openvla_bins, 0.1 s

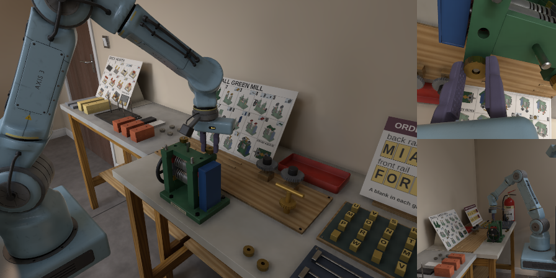R -7 22 745, 1 90 43, -96 -11 26, 23. Base. Camera 1369, -1 -91 -42

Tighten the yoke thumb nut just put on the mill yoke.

129 127 129 129 164 144 52 128 128 128
